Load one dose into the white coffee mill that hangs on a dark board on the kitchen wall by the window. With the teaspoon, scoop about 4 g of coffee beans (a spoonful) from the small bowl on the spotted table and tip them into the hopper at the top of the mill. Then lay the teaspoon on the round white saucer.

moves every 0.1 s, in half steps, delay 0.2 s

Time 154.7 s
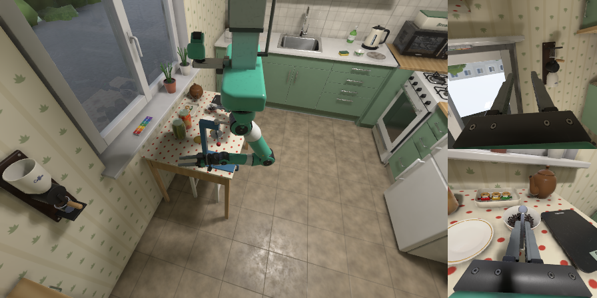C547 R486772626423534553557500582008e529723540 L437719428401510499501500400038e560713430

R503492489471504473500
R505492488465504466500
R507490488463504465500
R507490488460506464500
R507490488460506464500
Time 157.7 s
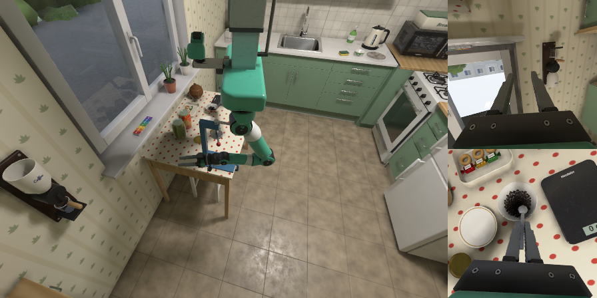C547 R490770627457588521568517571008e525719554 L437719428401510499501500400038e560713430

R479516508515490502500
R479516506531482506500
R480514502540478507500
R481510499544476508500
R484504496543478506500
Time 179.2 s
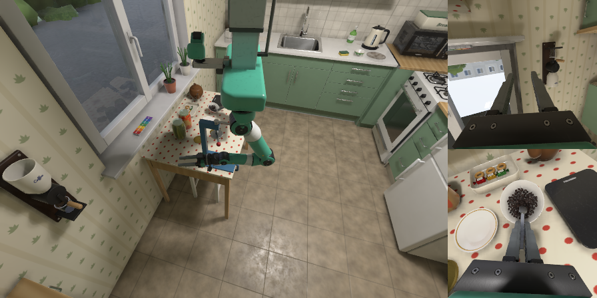C547 R490777624435567535562521575008e529722543 L437719428401510499501500400038e560713430

R498502501502498501500
R498502501505498503500
R496504501511496503500
R496506501516496506500
R494508502519496507500
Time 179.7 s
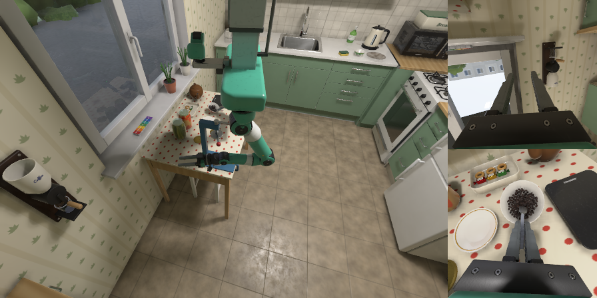C547 R490778624434566535562521576008e529722544 L437719428401510499501500400038e560713430

R494508502521496508500
R494506502523496508500
R494506502525496507500
R494506502525496507500
R497506503523498508500
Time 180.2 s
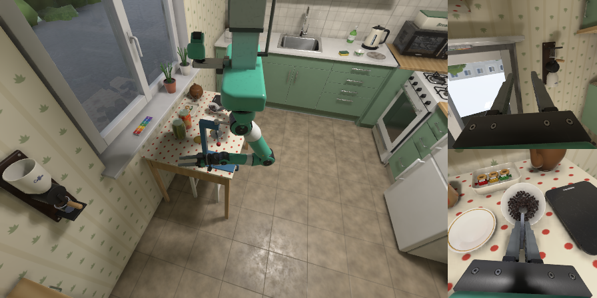C547 R489779624430558541558514580008e529723542 L437719428401510499501500400038e560713430

R497504503521498507500
R499504502516500506500
R498502501511500503500
hold
hold
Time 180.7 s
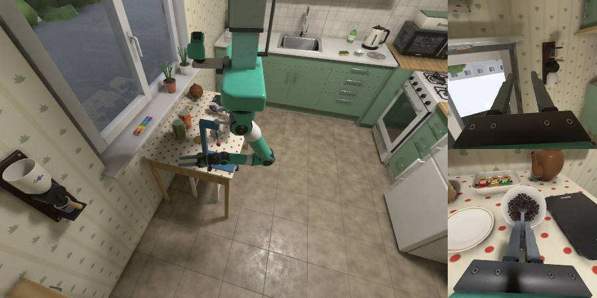C547 R489780625427549548557505582008e529723541 L437719428401510499501500400038e560713430

hold
hold
hold
hold
hold
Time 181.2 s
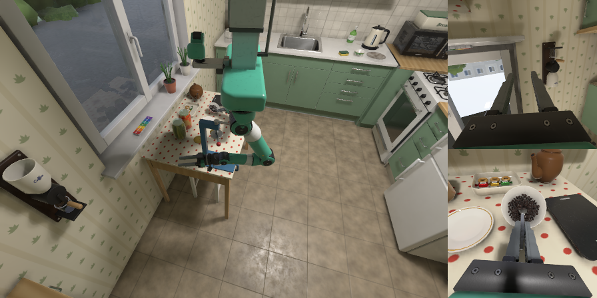C547 R489780624427548549557504582008e529723541 L437719428401510499501500400038e560713430

hold
R499500502504500501500
R499500502509500502500
R498498501512498505500
R500498500513498509500
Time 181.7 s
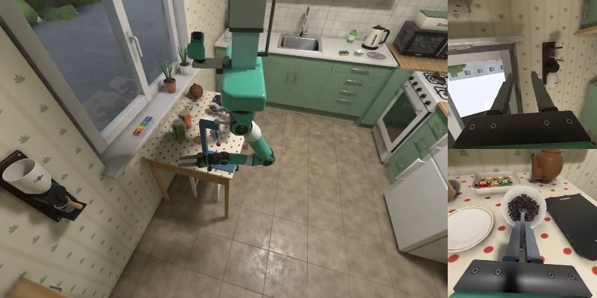C547 R489780625427547549557503582008e529723541 L437719428401510499501500400038e560713430

R499498498512498511500
R500496500510500512500
R498494501507500510500
R497494503
R497492503
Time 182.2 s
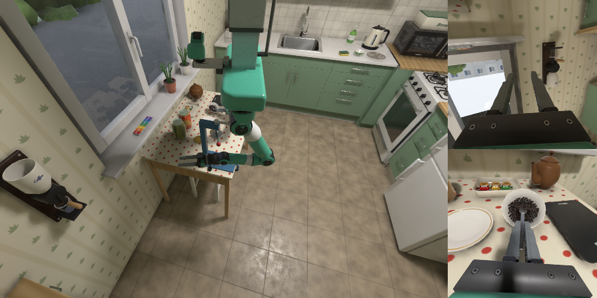C547 R488779625424539552556500583008e529723542 L437719428401510499501500400038e560713430

R495492504
R493490504
R493490504
R491490507499500498500
R491490507
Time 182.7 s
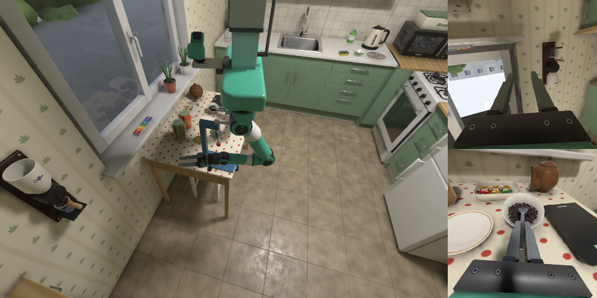C547 R488778625423537552556500583008e530723542 L437719428401510499501500400038e560713430

R490488507
R490486507
R489482505
R489480505503500503500
R491480505
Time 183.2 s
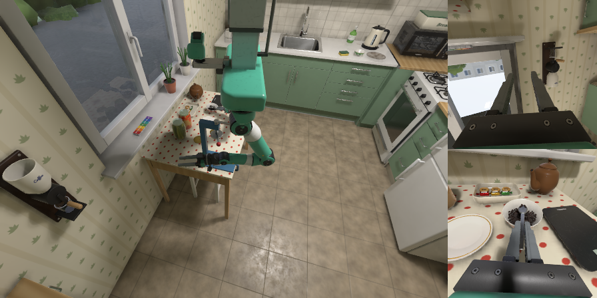C547 R486776627423538552556500583008e529723542 L437719428401510499501500400038e560713430

R493482506504500505500
hold
R497494503
R498498501
hold
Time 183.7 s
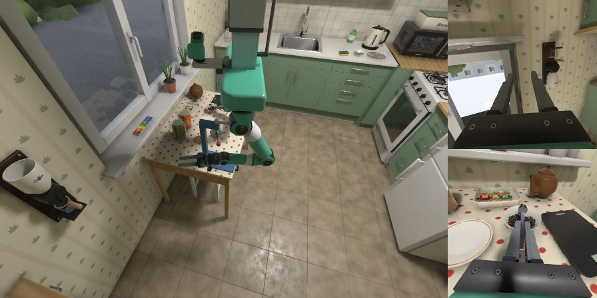C547 R484773627423536553556500583008e529723541 L437719428401510499501500400038e560713430

hold
R490490501500498500500
R477478500500492500500
R452458501500486500500
R429438500501478502500
R401412495501470502500
R381392491501462502500
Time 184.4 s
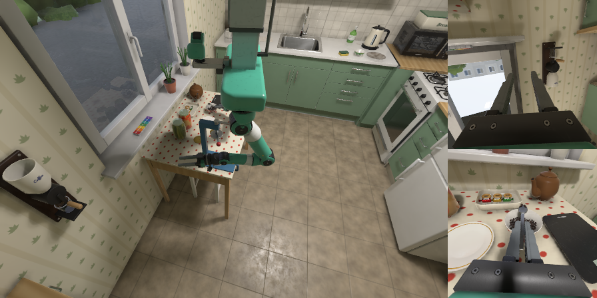C547 R482770628421535551554500584008e528723541 L437719428401510499501500400038e560713430

R363376481501458502500
R355368473501456502500
R350364462500456500500
R351362453500456500500
R353362445500458500500
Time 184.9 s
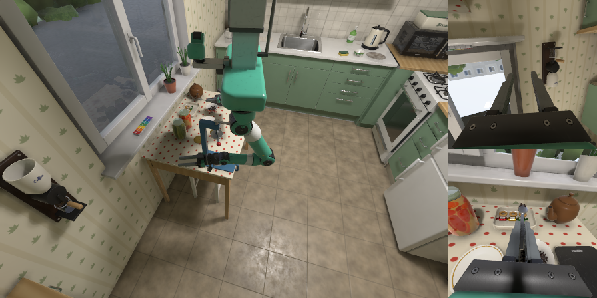C547 R460751626412535532534500594008e525722547 L437719428401510499501500400038e560713430

R357362437501460502500
R361362428501462502500
R365360420501462502500
R371360412498464501500
R375360407498466501500
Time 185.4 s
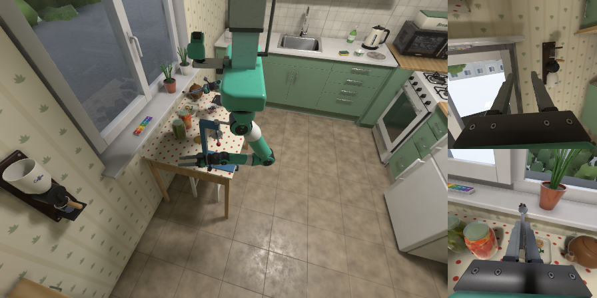C547 R433726616407535508508500600008e515717558 L437719428401510499501500400038e560713430

R381362399498468501500
R386362393500468500500
R391362388500470500500
R396360384501470502500
R403360380501472502500
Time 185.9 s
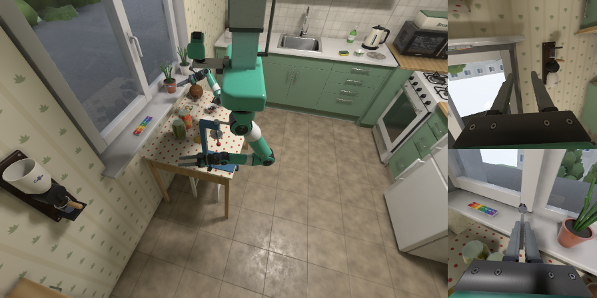C547 R410700599407535487486500599008e499708566 L437719428401510499501500400038e560713430

R410360374499472502500
R417360370500474500500
R424360366500476500500
R431360362500476500500
R439360359500476500500
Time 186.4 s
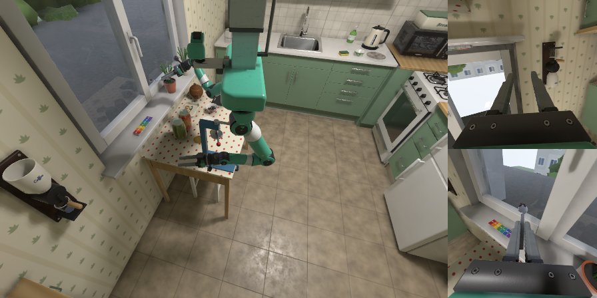C547 R393677579411535472470500595008e481693568 L437719428401510499501500400038e560713430

R447364359500478500500
R456370361499478498500
R467386372501482498500
R476404388501484498500
R486428415501488498500
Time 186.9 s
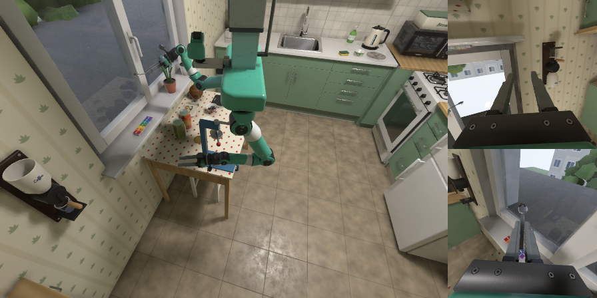C547 R380651553416536459456500590008e464673561 L437719428401510499501500400038e560713430

R491450438501492498500
R495470462501494498500
hold
hold
hold
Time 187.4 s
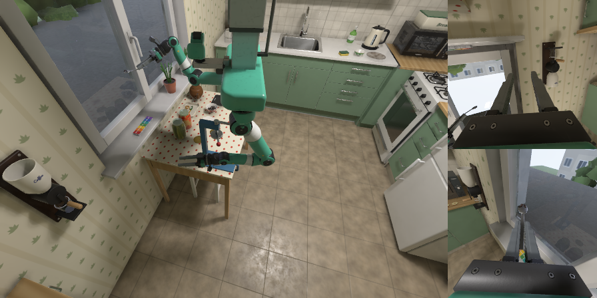C547 R376635534421538452448500585008e457660554 L437719428401510499501500400038e560713430

hold
B500501500
B502505502
B506512506
B511521511
B515530515
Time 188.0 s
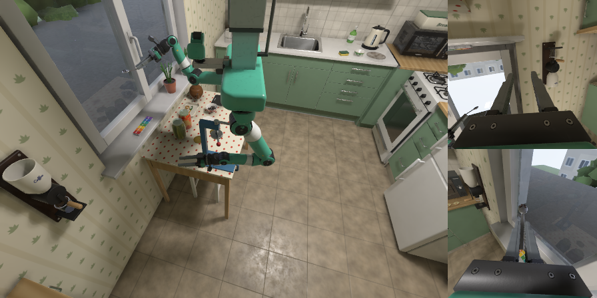C547 R376634533422539451447500585008e456659553 L437719428401510499501500400038e560713430

B519539519
B522547523
B525554526
B527559529
B529563531
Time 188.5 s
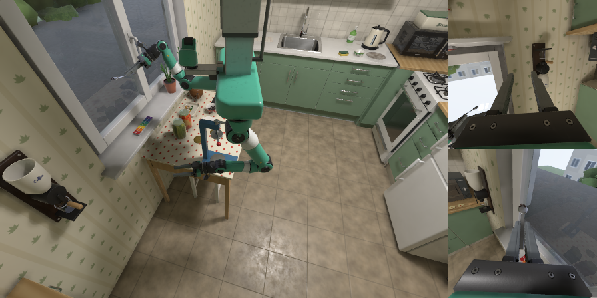C547 R365634510425539447442500582008e444659534 L432719408401510493507500400038e554713417

B531566533
B532569534
B532569534
B531569534
B530566533
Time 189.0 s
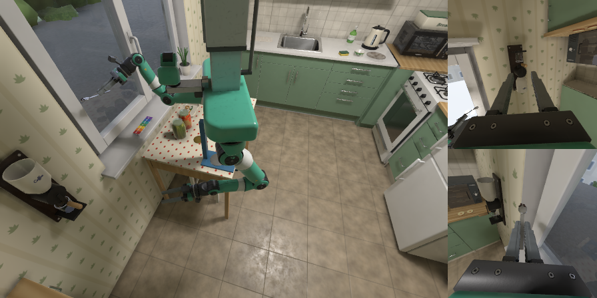C547 R346634462431539439434500575008e422659495 L424719367402510483517500401038e544713390

B529563531
B527558529
B524553526
B521546523
B518538519
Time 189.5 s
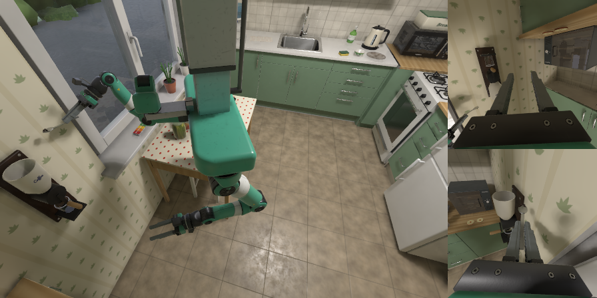C547 R334634415437539432427500568008e405659452 L420719329404510473527500404038e538713361

B515529514
B510520510
B506511506
hold
hold
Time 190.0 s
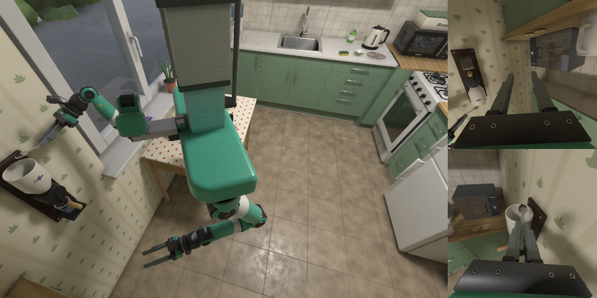C547 R328634383442538428422500563008e397659427 L420719303406510467533500406038e536713345

hold
hold
hold
hold
R496502495
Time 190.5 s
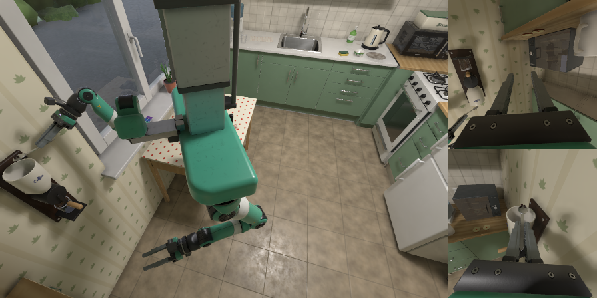C547 R328634380443539428422500562008e397659426 L421719301407510466534500406038e535713344

R492506488
R485514475501500502500
R480520466503500503500
R477522465511500509500
R481520470520500519500
R488518479532502532500
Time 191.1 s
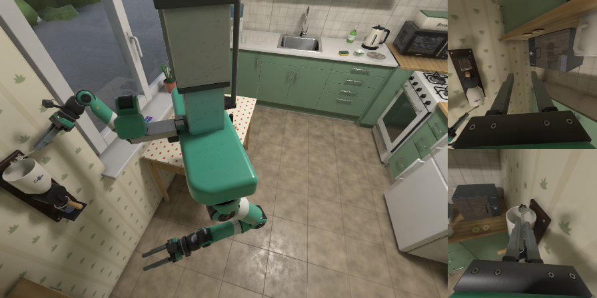C547 R326635377442538428422500562008e397659424 L421719301407510466534500406038e535713344

R494514487539502543500
R500510492545500547500
R503506495547500549500
R503502497543500542500
R502500499535500536500
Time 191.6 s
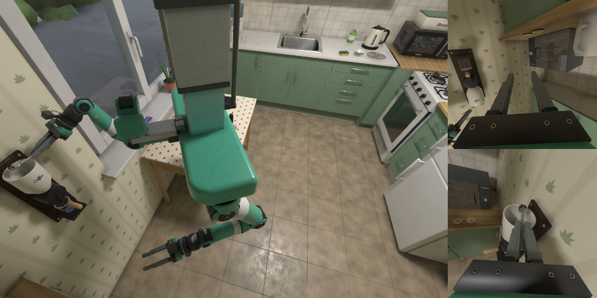C547 R323639373434539435425473560008e398663418 L421719301407510466534500406038e535713344

R502498501521500521500
R503498503507500509500
R506494507491500492500
R510490514479500477500
R512484521467500464500
